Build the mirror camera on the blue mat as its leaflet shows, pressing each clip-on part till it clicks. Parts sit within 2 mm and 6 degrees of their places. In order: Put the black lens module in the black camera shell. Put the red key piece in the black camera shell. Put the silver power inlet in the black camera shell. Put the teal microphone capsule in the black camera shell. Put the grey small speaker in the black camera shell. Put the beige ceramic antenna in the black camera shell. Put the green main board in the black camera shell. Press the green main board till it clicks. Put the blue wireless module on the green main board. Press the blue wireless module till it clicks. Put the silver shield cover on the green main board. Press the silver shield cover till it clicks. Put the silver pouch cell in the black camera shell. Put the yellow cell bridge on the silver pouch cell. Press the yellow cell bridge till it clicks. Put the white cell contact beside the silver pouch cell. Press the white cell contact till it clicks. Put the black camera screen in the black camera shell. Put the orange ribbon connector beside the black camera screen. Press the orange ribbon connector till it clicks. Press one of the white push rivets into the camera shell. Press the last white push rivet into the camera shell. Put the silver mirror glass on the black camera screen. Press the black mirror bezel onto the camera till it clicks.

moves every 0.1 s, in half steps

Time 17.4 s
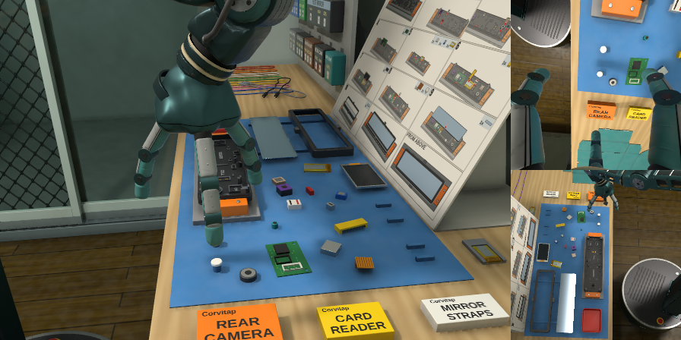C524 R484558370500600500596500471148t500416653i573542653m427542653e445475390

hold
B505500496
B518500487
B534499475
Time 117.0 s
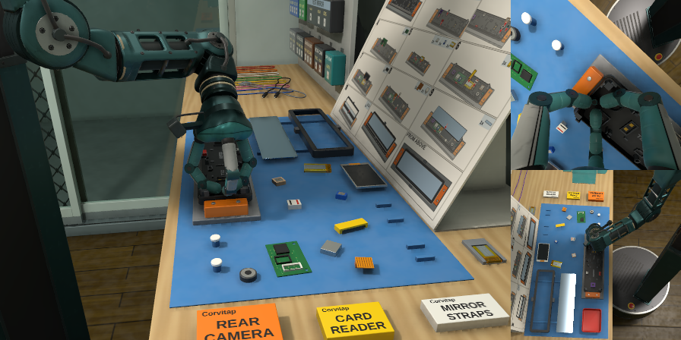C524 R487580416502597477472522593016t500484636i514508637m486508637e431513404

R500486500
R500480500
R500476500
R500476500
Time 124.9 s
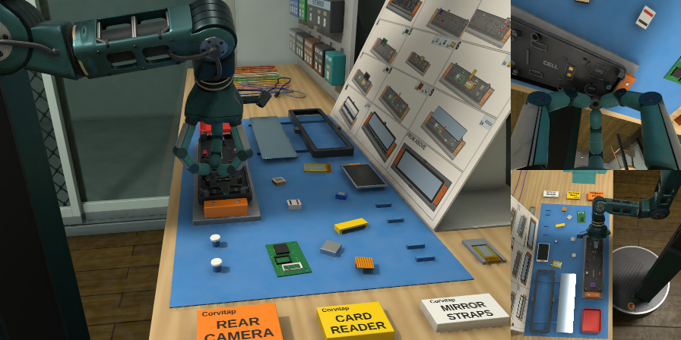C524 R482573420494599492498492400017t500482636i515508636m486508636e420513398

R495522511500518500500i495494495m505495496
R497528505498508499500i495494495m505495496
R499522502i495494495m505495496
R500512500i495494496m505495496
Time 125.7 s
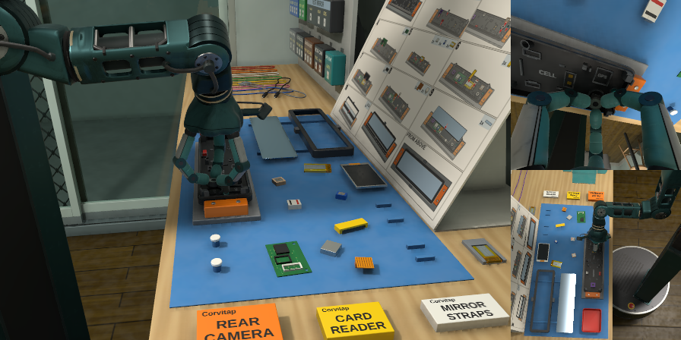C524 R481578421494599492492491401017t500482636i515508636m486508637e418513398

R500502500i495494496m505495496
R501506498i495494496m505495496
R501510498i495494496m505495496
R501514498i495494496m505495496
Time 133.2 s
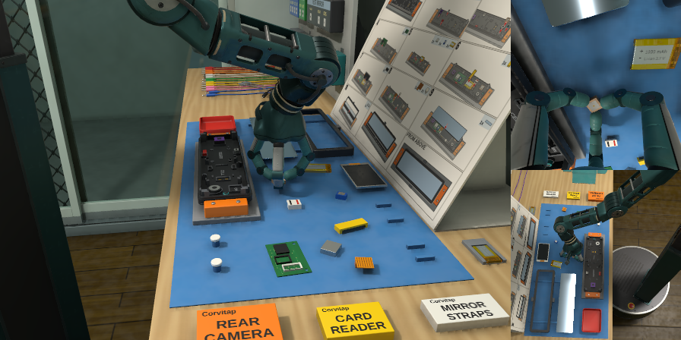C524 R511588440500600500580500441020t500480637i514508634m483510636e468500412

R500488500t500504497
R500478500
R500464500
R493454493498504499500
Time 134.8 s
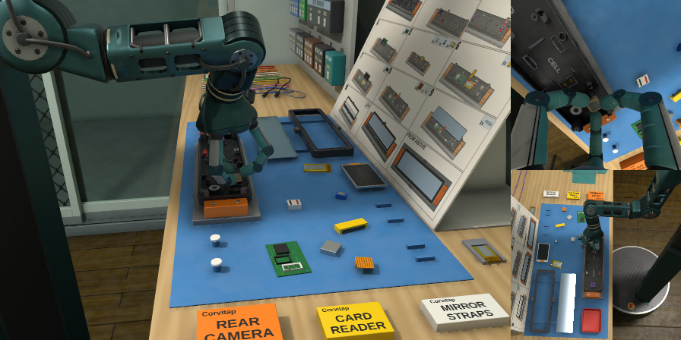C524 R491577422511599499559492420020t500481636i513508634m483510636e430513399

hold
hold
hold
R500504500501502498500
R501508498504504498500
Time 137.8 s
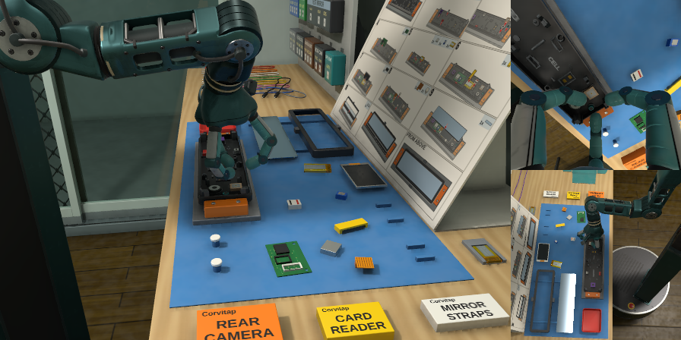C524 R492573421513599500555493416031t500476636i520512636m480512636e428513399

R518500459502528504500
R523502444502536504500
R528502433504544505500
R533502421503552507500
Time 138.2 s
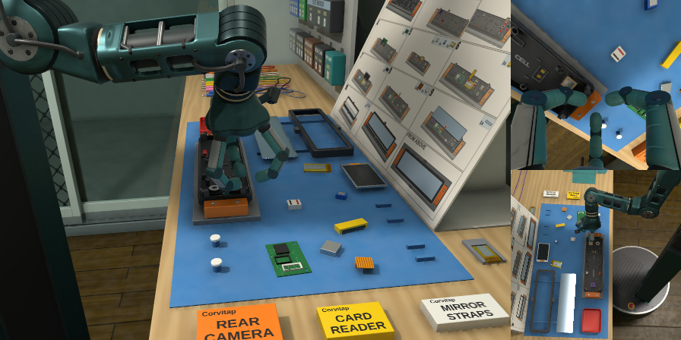C524 R496573409509600501530498405030t500476636i520512636m480512636e431513398

R534504415503556507500
R533508417503556507500
R534510420501552506500
R529512426500548504500
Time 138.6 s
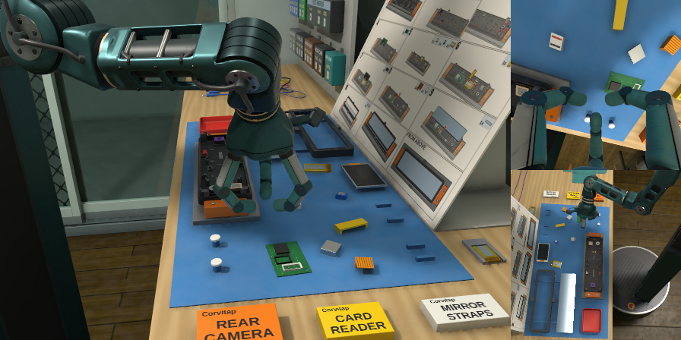C524 R504575391504600501489501401030t500476636i521512636m480512636e437512395

R526512436500544504500
R522512446500536504500
R520510453498530503500
R514510462499526502500
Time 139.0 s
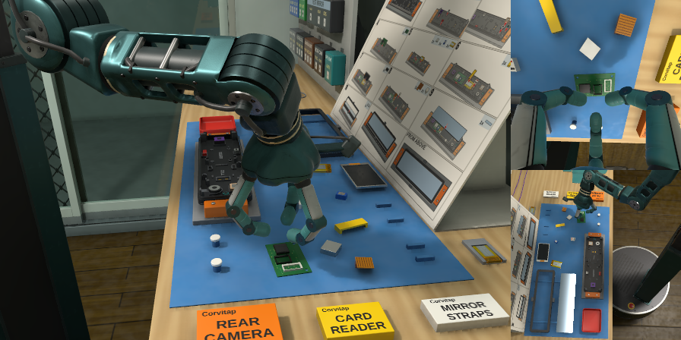C524 R509578378501600500461501408030t500476636i521512636m480512636e443511390

R512508470499520502500
R507508481499512502500
R505508489498506499500
hold
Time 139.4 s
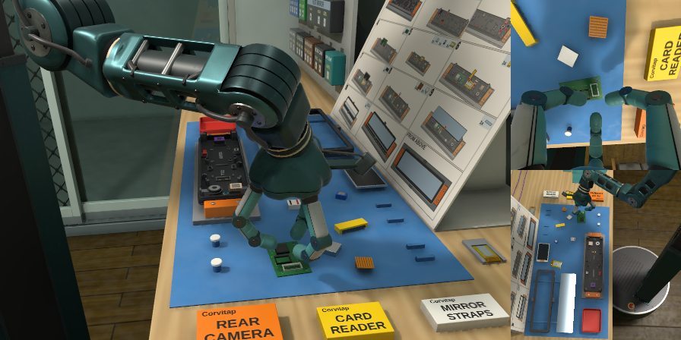C524 R511579373500600500451500413030t500476636i521512636m480512636e445510389

hold
R499500502500500500500
hold
R502502501
R502506501
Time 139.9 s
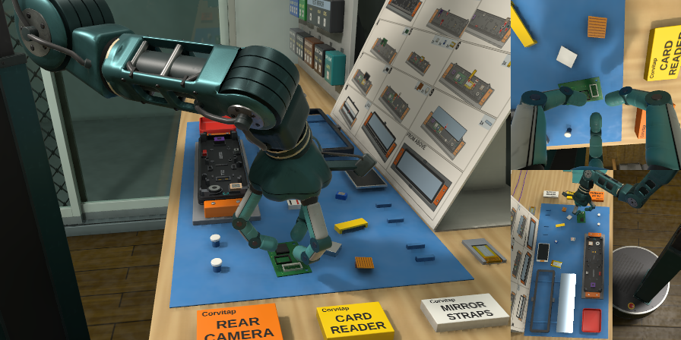C524 R511580373500600500451500413030t500476636i521512636m480512636e445510389

R502512501
R503522502
R505528503500502500500
R503528502
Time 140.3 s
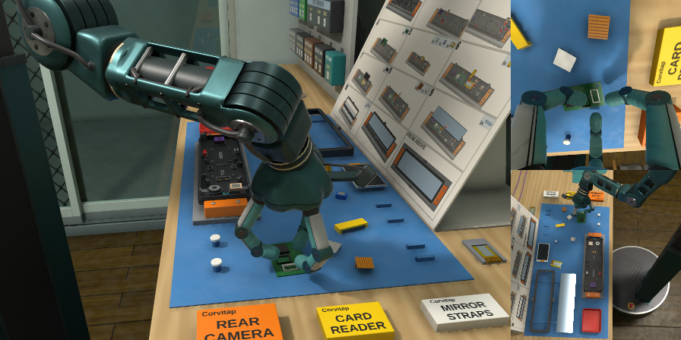C524 R511584374500600500450500413030t500476636i521512636m480512636e446510388

R500522500
R500516500
R500510500
hold
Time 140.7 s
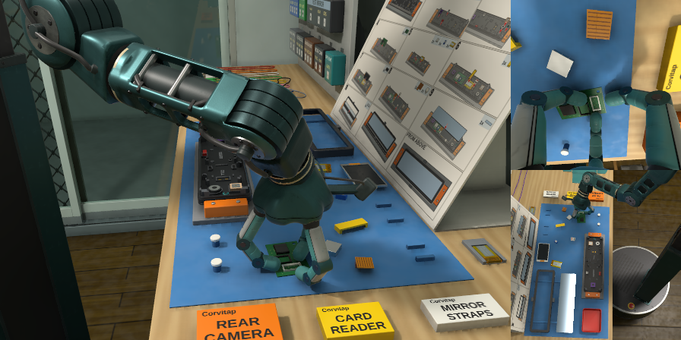C524 R511588374500600500450500413030t500476636i521512636m480512636e447509388

hold
Rt500502500i498499500m502499500
Rt500508500i493496500m507496500
Rt500511500i490494500m510494500
Rt500505500i495497500m504498500
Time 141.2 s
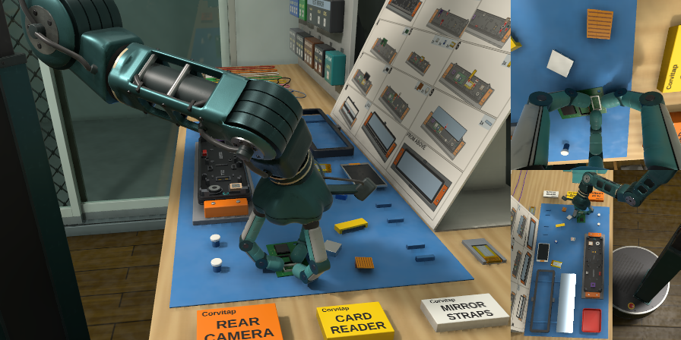C524 R511588374500600500450500413017t500483637i514508636m485509638e447509388

Rt500500498i499499498m503498497
Rt500502496i498499496m506497494
R500500500t500504496i497498496m507496494
R500490500m506497497
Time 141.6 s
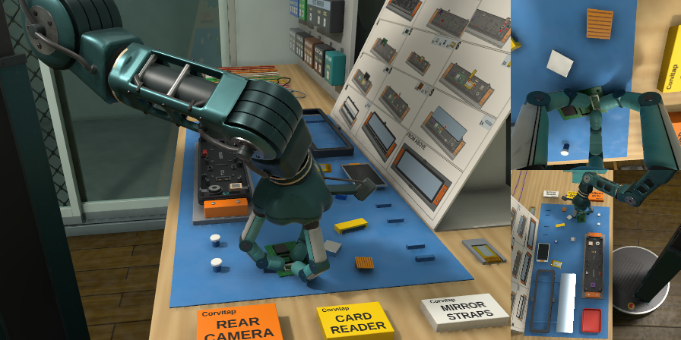C524 R511588374500600500450500413017t500482636i513507634m485509636e447510388

R500480500i496498498m507496496
R499462502t500505497
R496450510
R488450535
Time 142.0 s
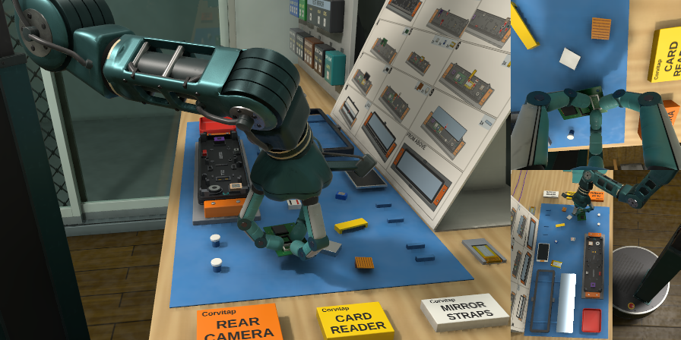C524 R511579375500600500450500413017t500482636i513507634m485508636e444510389

R476458565
R469466584500502500500
R465472594502504501500
R464478595502504501500
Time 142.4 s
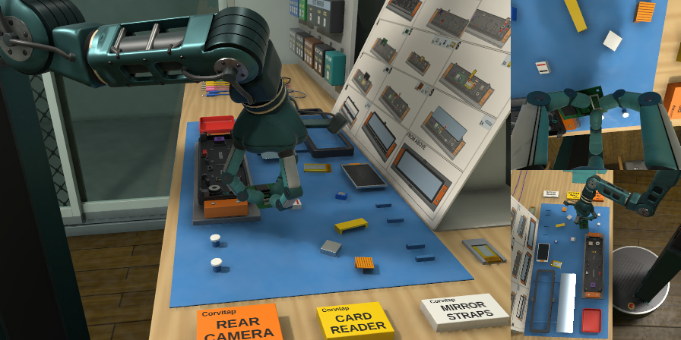C524 R504572394500600500448500414017t500482636i513507634m485508636e433513397

R464482595
R466482596502502501500
R467482595
R464482595502504501500
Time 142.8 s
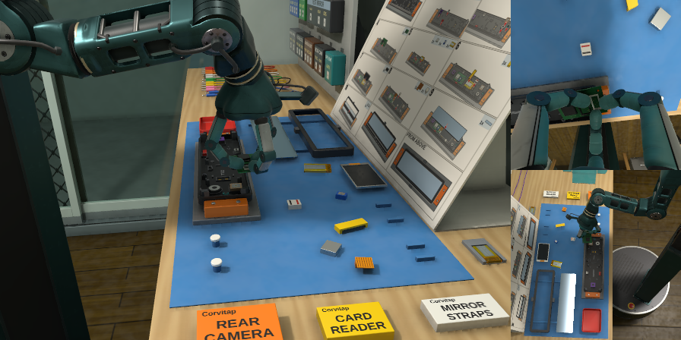C524 R496568416499600500447499415017t500482636i513507634m485508636e422513399

R464482595
R464482595502502501500
R466482592502502501500
R468482586502502501500
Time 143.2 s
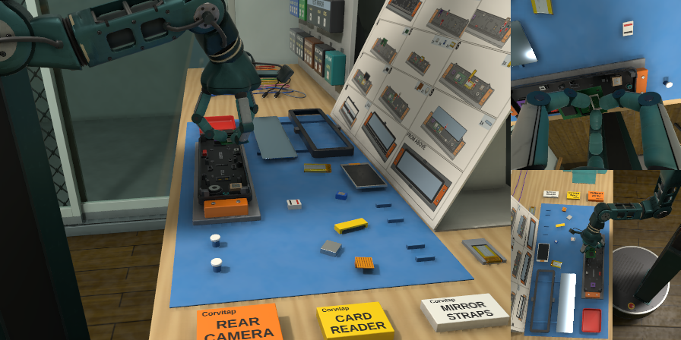C524 R488564436499600499445499416017t500482636i513507634m485508636e419513396

R473484577502502501500
R477488568502502501500
R478490557
R483490546502502501500
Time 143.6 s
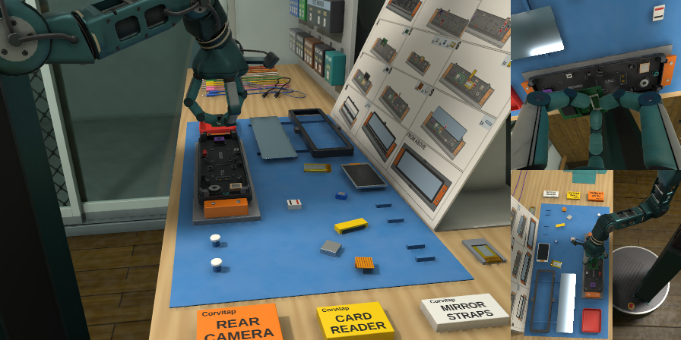C524 R483561451498600500444499417017t500482636i513507634m485508636e422513396

R487492536
R491494525i497497498m506496496
R495496516i497497498m506496496
R496500507i497496498m506496496
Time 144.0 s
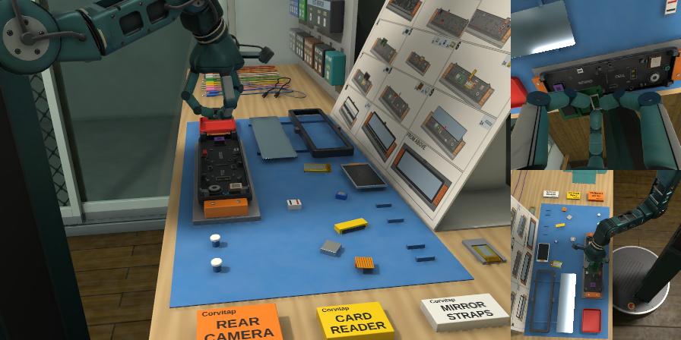C524 R482560455498600500444499417017t500482636i513507634m485508636e424513397

Ri497496497m506496496
R500500500i497496497m506496496
Ri497496497m506495496
R500500500i497496497m506495496
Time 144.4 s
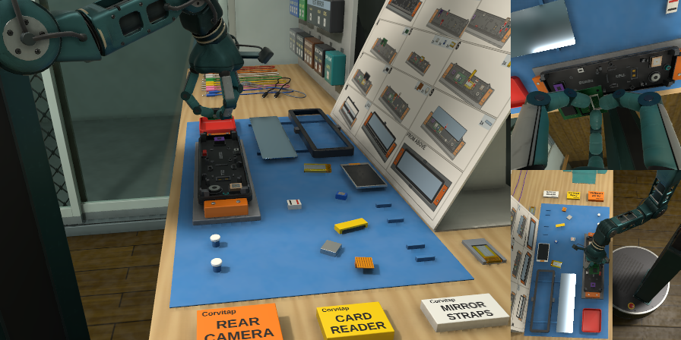C524 R481560456498600500444499417017t500482636i513507634m485508636e424513397

R500510500i497496497m506495496e500510500
R500526500i497496498m506495496e500526500
R500540500i497496498m506495496e500538500
R501548498t500505497i497496498m506495496e498542499
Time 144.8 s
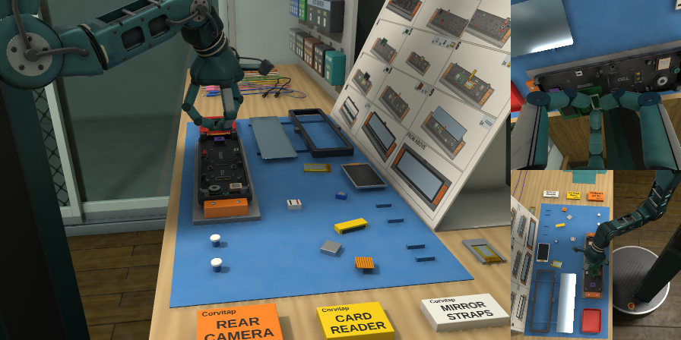C524 R481567456498600500444499417017t500482636i513507635m485508636e424518397

R501550498i497496497m506495496e498542499
R500546500i497496497m506495496e498542499
R497540501i497496497m506495496e500542500
R498532499i497496497m506495495e500542500
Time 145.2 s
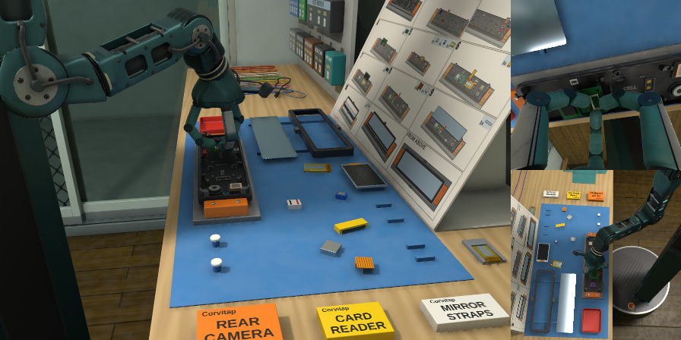C524 R481577456498600500444499417017t500482636i513507634m485508636e424527397

R500520500i497496497m506495495e502532501
Ri497496497m506495495
Ri497496497m506495496
Ri497496497m505495496
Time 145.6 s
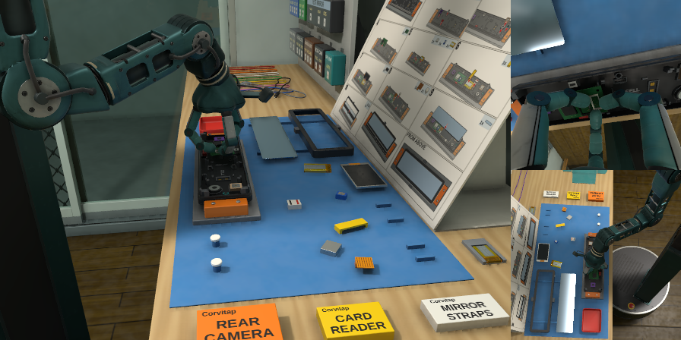C524 R481578456498600500444499417017t500482636i513507634m485508636e424531397

Ri497496497m505495496
Ri497496497m505495496
R500502500500504500500i497496497m505495496
R498504499502508501500i497496497m505495496
R496508500503508502500i497496497m505495496
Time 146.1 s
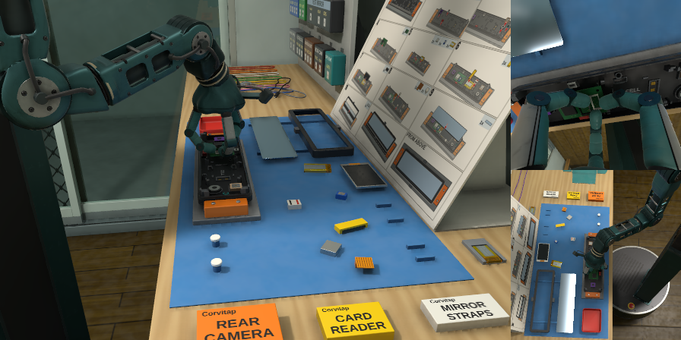C524 R481579456498600501441499419017t500482636i513507634m485508636e424531397

R496514500502508504500i497496497m505495496
R497514501501506503500i497496497m505495496
R499510502500504500500i497496497m505495496
R500508500i497495498m505495496
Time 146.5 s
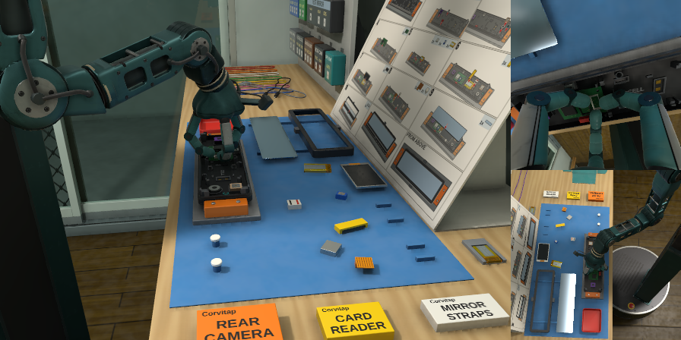C524 R481581456496600502438499422017t500482636i513507634m486508636e423531397

Ri497495498m505495496
Ri497495498m505495496
Ri497495497m505495496
Ri497495497m505495496
R498502499i497495497m505495496
R498498499i497495497m505495496
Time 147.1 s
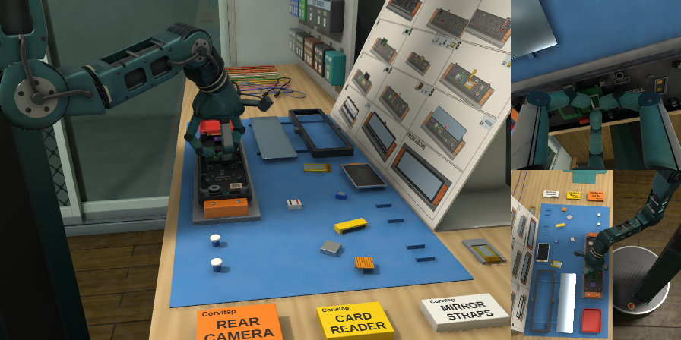C524 R481581456496600502438499422016t500482636i513507634m486508636e423531397

R498496499i497495497m505495496
R496494500500502500500i498495497m505495496
Ri498495497m505495496
R496500500500502500500i498495497m505495496
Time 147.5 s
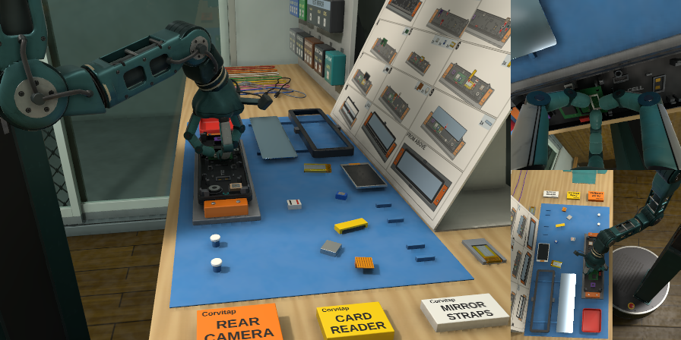C524 R480581456496600502437499423016t500481636i512507634m486508636e423531396

R497502498i498495498m504495496
R497504498i498495498m504495496
R496506500i498495498m504495496
R496508500i498495498m504495496
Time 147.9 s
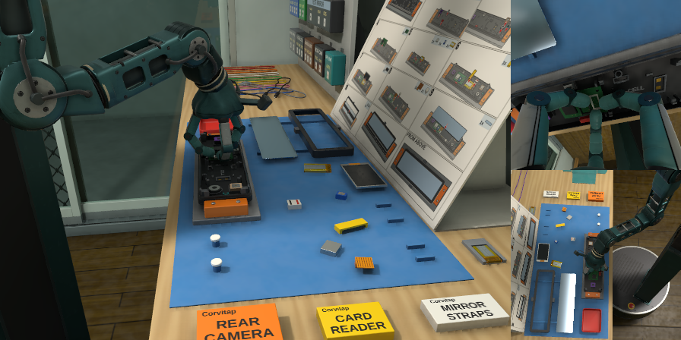C524 R481581456497600502436500423016t500481636i513507634m486508636e423531396

Ri498495498m504495496
Ri498495498m504495496
Ri498495498m504495496
Ri498495498m504495496
Ri498495498m504495496
R497502498i498495498m504495496
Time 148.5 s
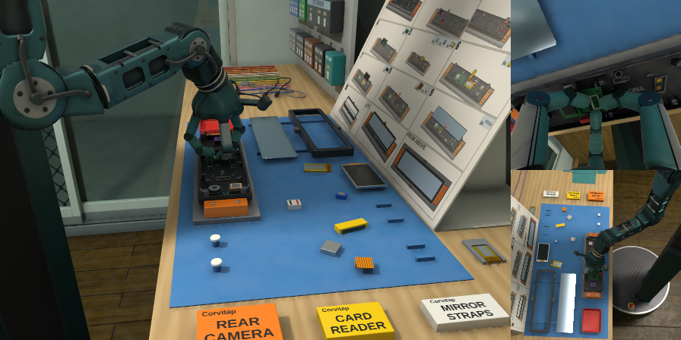C524 R481581456497600502436500423016t500481636i513507634m486508636e423531396

R497494498i498495499m504495497
R497488498i498495498m504495496
R497486498i499495498m504495496
R497488498i499495498m504495496
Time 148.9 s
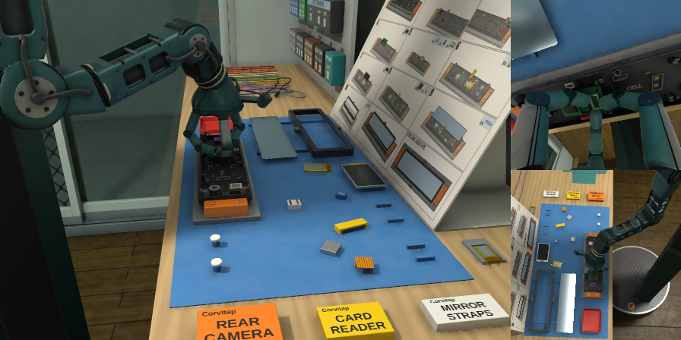C524 R480580456496600502436499423016t500481637i512507634m486508636e423531396

Ri499496499m504495497
Ri500496499m503495497
R499498497i500496500m503495497
Ri500496500m503495497
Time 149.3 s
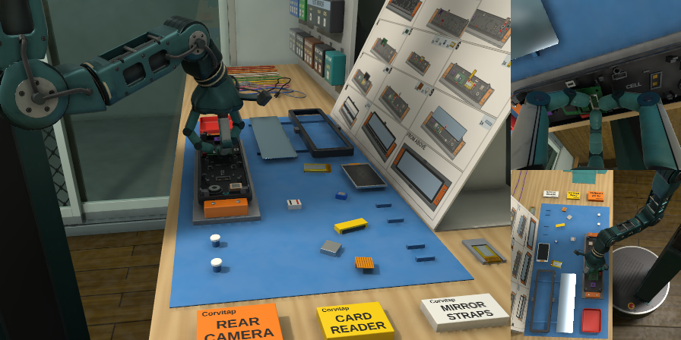C524 R480579456496600502436499423016t500481637i512507634m486508636e423531397

R499498497503498499500i500496500m503495497
R498500499506498501500t500507496i500496500m503495497
R498502499510496504500i500496499m503495496
R499504497514494504500i500496499m503494496
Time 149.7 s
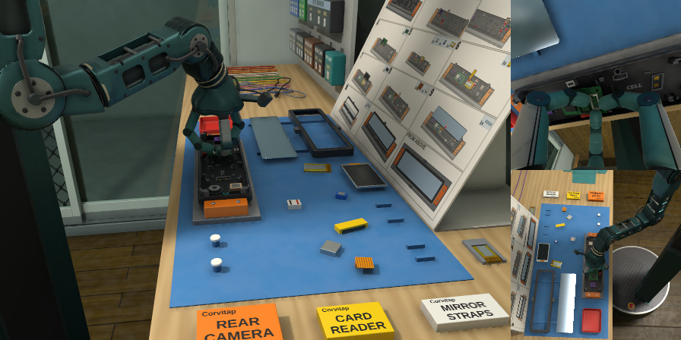C524 R480579456495600506437501422016t500481637i512507634m486508636e422531396

R499508497514494504500t500507495i500496499m503494497
R498512496510496504500i500496499m503494497
R497512498505496503500i500496499m503494497
R497510498i500496499m503494497
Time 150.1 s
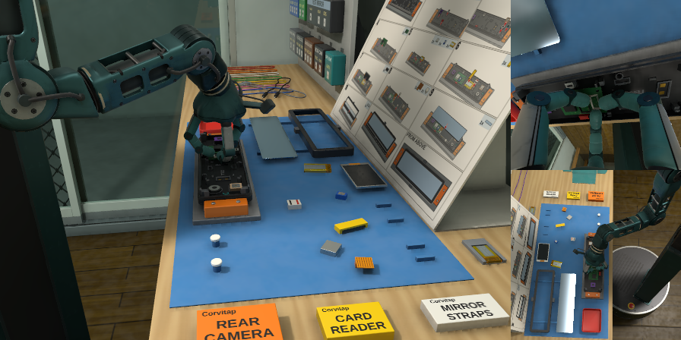C524 R481581456492599513439506421016t500481637i512507634m485508637e421531395

Ri500496500m503494497
R497506498i500496500m503494496
Ri500496500m503494496
Ri500496500m503494496
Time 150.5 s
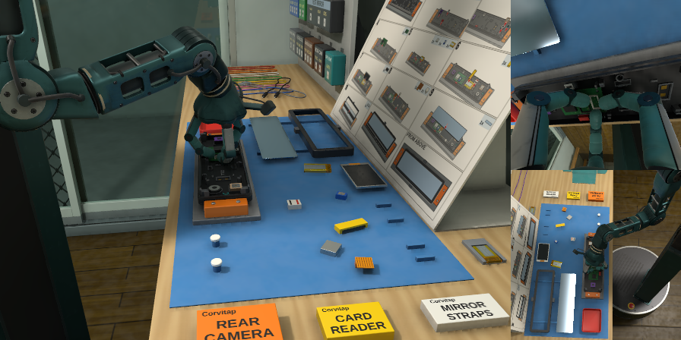C524 R481581456492599513440506420016t500481637i512507634m485508636e421531395

Ri500496499m503494496
Rt500503498i500498499m502497498
R496498500t500499500i499500500m500500501
Ri501501500m499501500
R496498500t500498500i502501500m498501500
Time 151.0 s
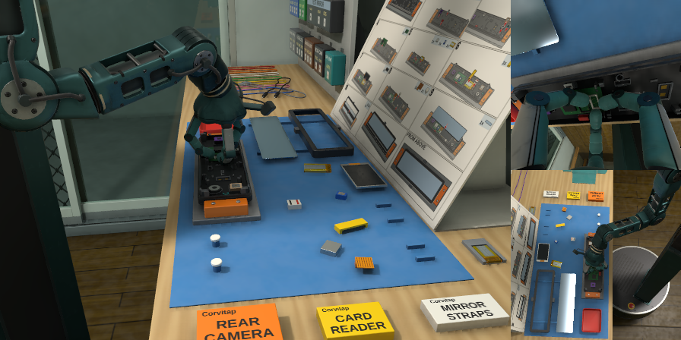C524 R480581456492599513440505420017t500480637i512507634m485508637e421531395

R497496501t500498500i503502501m497502500
R497492501t500498499i503502500m497502500
R499490502t500497499i503502500m497502500
R500490500t500498500i504502501m497502500
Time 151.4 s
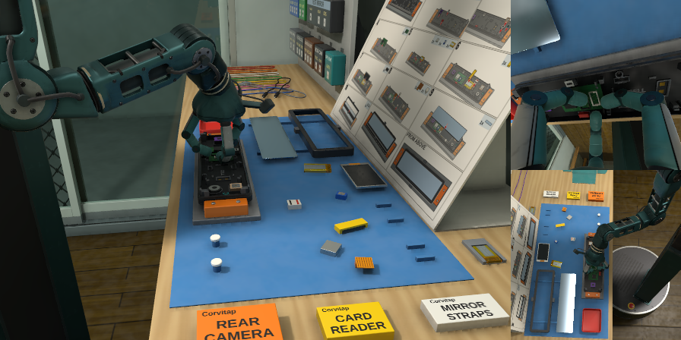C524 R480580456492599513440505420024t500477636i515509634m482510636e421531395

R500492500t500499500i504502501m498501500
Rt500501500i503502501
Ri502501501
hold
hold
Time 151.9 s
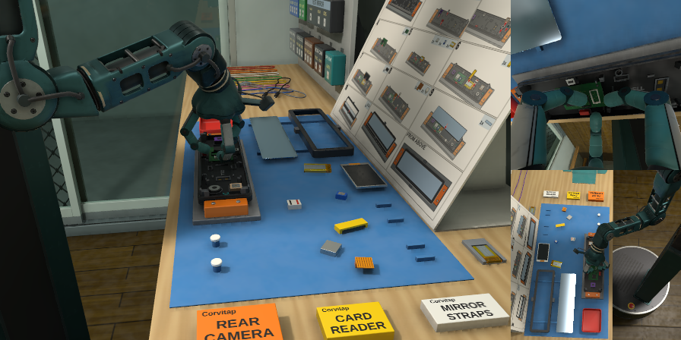C524 R480579456492599513440505420029t500477636i519511636m480511637e421531395

R501500506498498499500t500505500i496498501m504497500
R501500510497496498500
R500500519493492496500t500505500i496498500m504497500
R497500527493488493500t500504500i495497500m505497500
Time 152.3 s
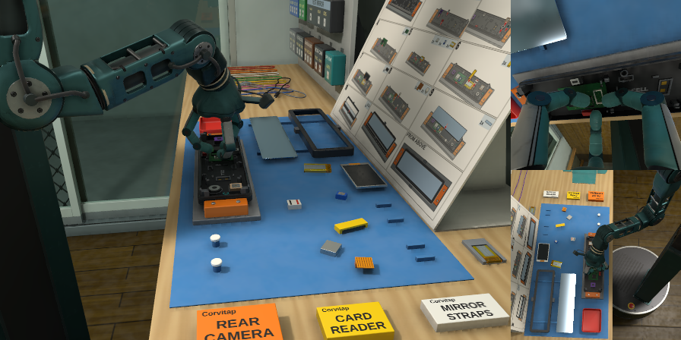C524 R480579458493599510443504418020t500482636i516509637m484509637e423531396

R496498533491486492500t500503500i495497500
R497498536491486492500t500504500m505497500
R497500531490486494500t500504500i495497500m505497500
R497500524493490496500t500504500i495497500m505497500
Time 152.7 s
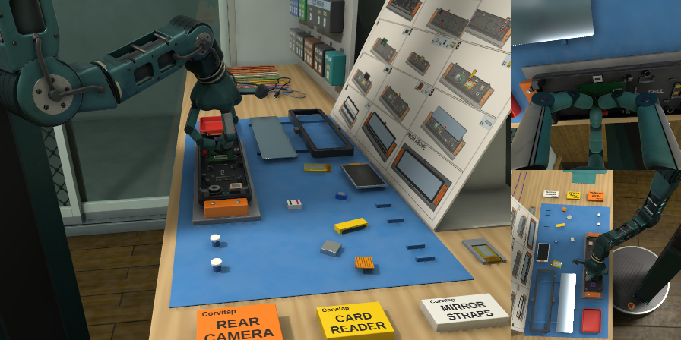C524 R480579464498600503451502413010t500486636i511507637m489507637e427531400

R499502513498494496500t500504500i495497500m505497500
R500506504498496499500t500504500i495497499m505497499
R499506502t500505500
R500506500500500500500t500505500m504498499
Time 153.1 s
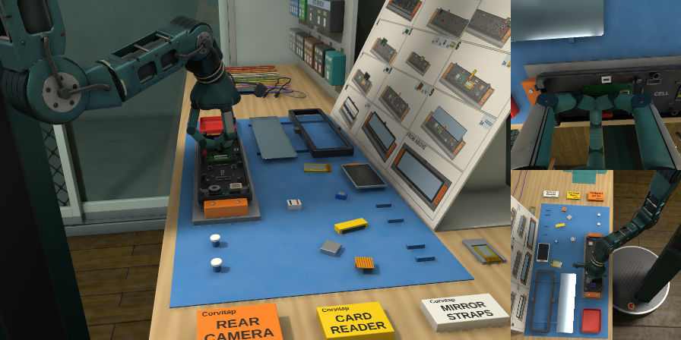C524 R479580467500600500455500411001t500491637i507504638m493504638e428531402

R502508501t500501499m503498498
R500512500t500502498i495497496m505497496
R500516500
R500520500m506497497
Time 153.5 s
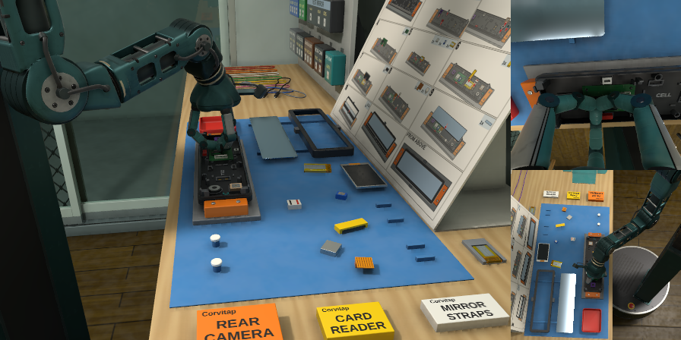C524 R479581467500600500455501411000t500492636i507504636m493504637e428531402

R500522500i495497498
R500524500
R500526500
hold
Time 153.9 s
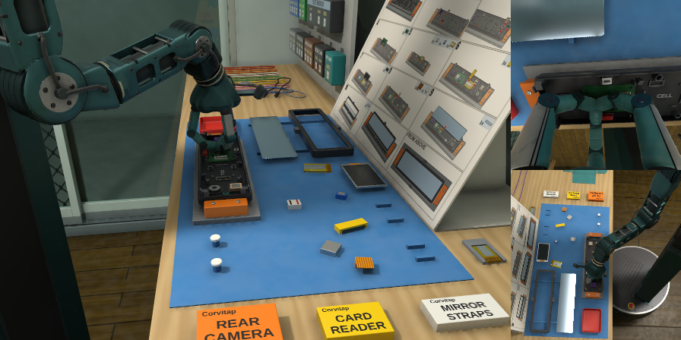C524 R479581467501600501455501411000t500493635i507504636m493504636e428531402

hold
R500518500t500501500i496498499m503498499
R500508500t500495501i502501500m498501500
R500492500t500489502i509505501m491505501
R500476500t500487502i511507501m489506501
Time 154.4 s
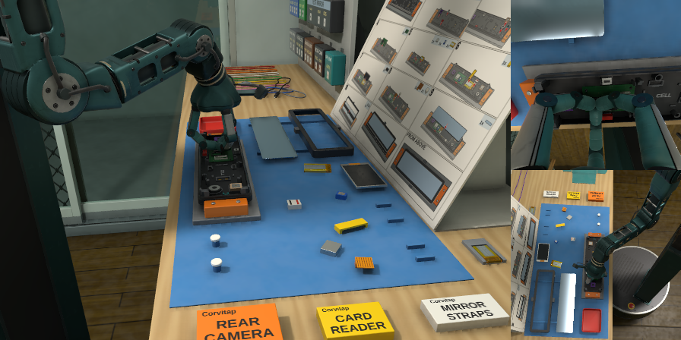C524 R479580467500600500455500411005t500488636i509505636m491505636e428531402

R498468499t500492500
R498472499
R500480500m498501500
R502488501
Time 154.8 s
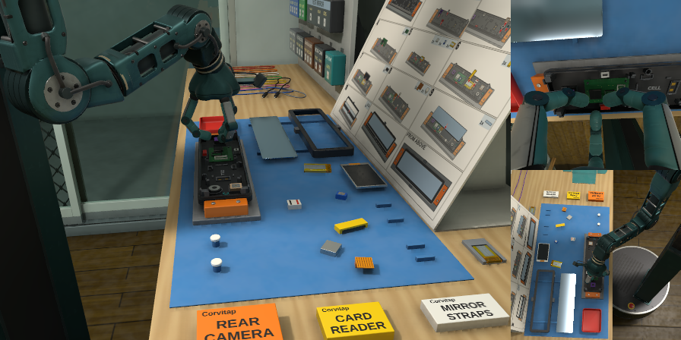C524 R479575467500600500455500411024t500480636i518510637m483510637e429531402

R502494501
hold
hold
hold
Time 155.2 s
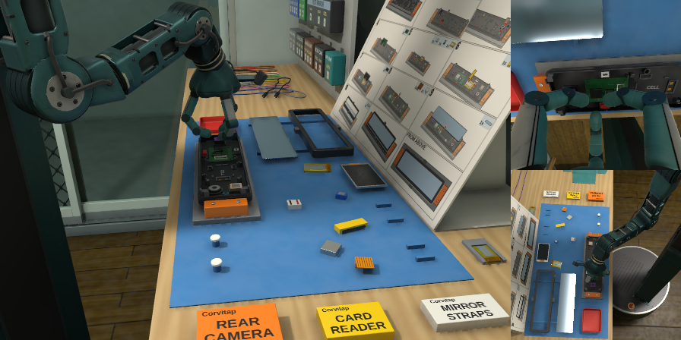C524 R479574467500600500455500411024t500480636i518510637m482510637e429531403

R506500494500498500500
R516500489500496500500
R530500479500492500500
R542500470500488500500
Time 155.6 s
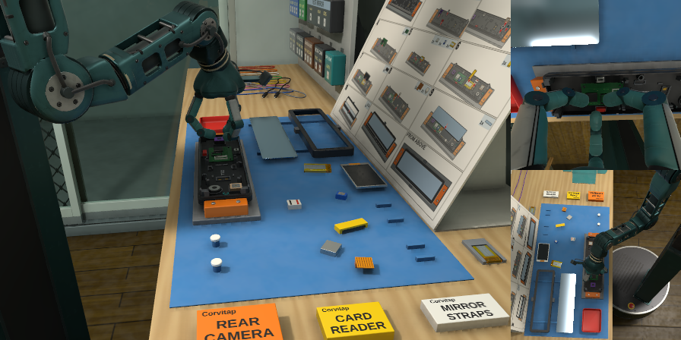C524 R482574465500600500457500410024t500480636i518510637m482510637e430531403

R556500459500484500500
R567500450500480500500
R578500443500478500500
R582502440500476500500
